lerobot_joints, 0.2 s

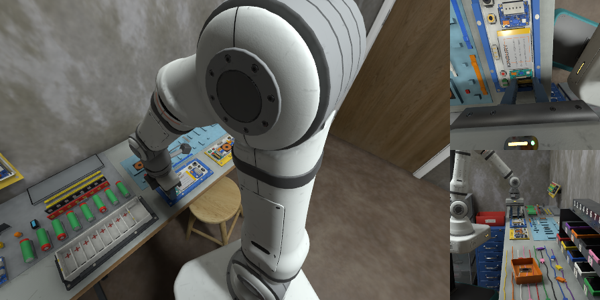R joints -29 3 134 0 42 96, 357 163 22, 0 0 -100, -92 -39 0, 30. Torso joints 349. Camera -3 119 557, 63 -26 -73, -38 -92 0
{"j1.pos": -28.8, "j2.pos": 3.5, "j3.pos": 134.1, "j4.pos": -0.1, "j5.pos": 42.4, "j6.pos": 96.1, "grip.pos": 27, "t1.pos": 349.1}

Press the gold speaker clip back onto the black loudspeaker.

{"j1.pos": -28.7, "j2.pos": 5.1, "j3.pos": 134.7, "j4.pos": 0.0, "j5.pos": 40.2, "j6.pos": 95.9, "grip.pos": 20, "t1.pos": 348.5}
